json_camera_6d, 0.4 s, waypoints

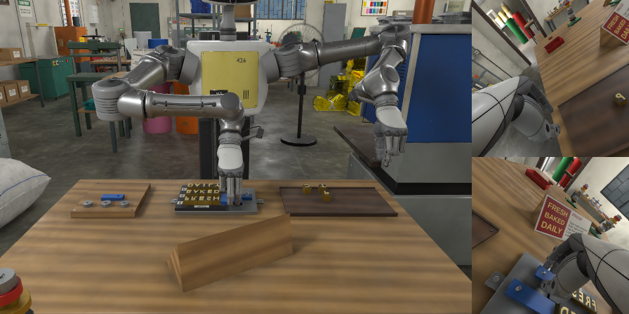R -6 114 984, -4 94 34, -1 34 -94, 19, tips 15 31 134, 26 66 135, 7 67 135, -11 47 60. L 417 5 1009, -1 94 34, -6 -34 94, 14, tips 15 -29 134, 16 -73 136, 7 -47 80, -11 -43 71. Base. Camera 478, 0 -94 -34
{"right": {"position": [-0.006, 0.114, 0.984], "rotation": [0.999, 0.043, 0.003, -0.011, 0.337, -0.941], "gripper": 0.019, "thumb": [0.015, 0.031, 0.134], "index": [0.026, 0.066, 0.135], "middle": [0.007, 0.067, 0.135], "ring": [-0.011, 0.047, 0.060]}, "left": {"position": [0.417, 0.005, 1.009], "rotation": [-0.998, 0.012, -0.060, -0.061, -0.336, 0.940], "gripper": 0.014, "thumb": [0.015, -0.029, 0.134], "index": [0.016, -0.073, 0.136], "middle": [0.007, -0.047, 0.080], "ring": [-0.011, -0.043, 0.071]}, "base": [0.000, 0.000, 0.000]}

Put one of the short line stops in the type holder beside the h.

{"right": {"position": [-0.007, 0.116, 0.986], "rotation": [0.995, 0.071, -0.064, -0.084, 0.338, -0.938], "gripper": 0.004, "thumb": [0.015, 0.048, 0.129], "index": [0.025, 0.058, 0.133], "middle": [0.007, 0.059, 0.132], "ring": [-0.011, 0.046, 0.060]}, "left": {"position": [0.417, 0.005, 1.009], "rotation": [-0.998, 0.013, -0.059, -0.061, -0.336, 0.940], "gripper": 0.014, "thumb": [0.015, -0.029, 0.134], "index": [0.016, -0.072, 0.136], "middle": [0.007, -0.047, 0.080], "ring": [-0.011, -0.043, 0.072]}, "base": [0.000, 0.000, 0.000]}
